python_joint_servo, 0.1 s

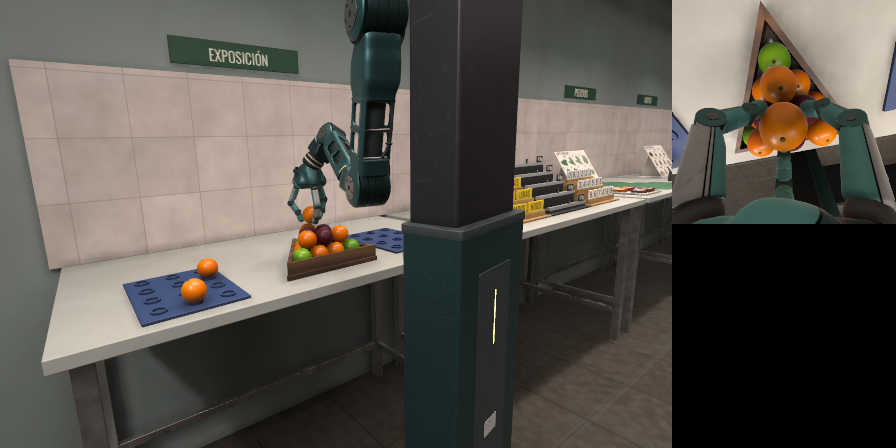R joints 23 4 121 33 -98 129, 419 -85 136, 6 -6 -100, -78 -62 -1, 44, tips 0 -31 152, 26 15 152, -26 15 152. Torso joints 798. Base. Camera -437 603 323, 72 -66 -19, -68 -73 -4
arm.servo_j([0.406, 0.076, 2.105, 0.582, -1.712, 2.258])
arm.gripper.move(0.044)
arm.move_thumb(0.000, -0.031, 0.152)
arm.move_index(0.026, 0.015, 0.152)
arm.move_middle(-0.026, 0.015, 0.152)
torso.move(0.798)
base.move(0.000, 0.000, 0.000)

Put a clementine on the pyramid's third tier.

arm.servo_j([0.405, 0.076, 2.107, 0.581, -1.712, 2.259])
arm.gripper.move(0.047)
arm.move_thumb(0.000, -0.033, 0.152)
arm.move_index(0.027, 0.016, 0.152)
arm.move_middle(-0.027, 0.016, 0.152)
